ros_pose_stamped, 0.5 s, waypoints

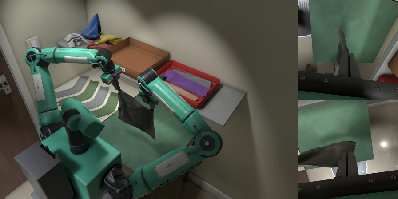R 437 -112 1178, 24 1 -97, -1 -100 -1, 2. L 436 132 1181, 22 -15 -96, 98 3 22, 2. Base. Camera -263 -590 1960, 61 44 -66, 60 -80 3
right_pose: {position: {x: 0.4370, y: -0.1119, z: 1.1779}, orientation: {x: -0.993, y: 0.003, z: -0.121, w: 0.004}}
right_gripper: {position: 0.0017}
left_pose: {position: {x: 0.4356, y: 0.1318, z: 1.1811}, orientation: {x: 0.697, y: 0.704, z: 0.026, w: 0.131}}
left_gripper: {position: 0.0017}
base: {forward: 0.0000, left: 0.0000, turn_left: 0.000}

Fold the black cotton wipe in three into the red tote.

right_pose: {position: {x: 0.4366, y: -0.1155, z: 1.1766}, orientation: {x: -0.993, y: 0.000, z: -0.120, w: 0.004}}
right_gripper: {position: 0.0000}
left_pose: {position: {x: 0.4370, y: 0.1278, z: 1.1918}, orientation: {x: 0.696, y: 0.706, z: 0.043, w: 0.121}}
left_gripper: {position: 0.0000}
base: {forward: -0.0001, left: 0.0000, turn_left: 0.000}
